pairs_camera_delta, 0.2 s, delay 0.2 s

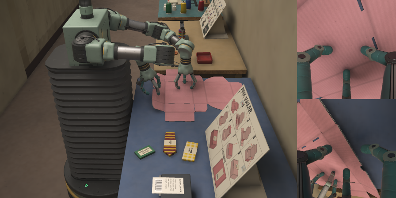R 36 -46 1795, 37 79 49, -42 -33 85, 68, tips 0 -42 144, 36 21 144, -36 21 144. L 216 -80 1892, 4 84 54, 5 -54 84, 67, tips 0 42 144, 36 -21 144, -36 -21 144. Base. Camera 980, -4 -84 -54

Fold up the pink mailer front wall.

R: position x=+48 y=+0 z=-7 rotation rx=+0.0 ry=-2.2 rz=+3.5 grip=+1 thumb thumb_x=+0 thumb_y=+0 thumb_z=+0 index index_x=+0 index_y=+0 index_z=+0 middle middle_x=+0 middle_y=+0 middle_z=+0 | L: position x=-2 y=+14 z=+12 rotation rx=-0.2 ry=+0.1 rz=+0.4 grip=+13 thumb thumb_x=+0 thumb_y=+1 thumb_z=+2 index index_x=+14 index_y=-9 index_z=+2 middle middle_x=-2 middle_y=+3 middle_z=+0 | base forward=+0 left=+0 turn_left=+0.0
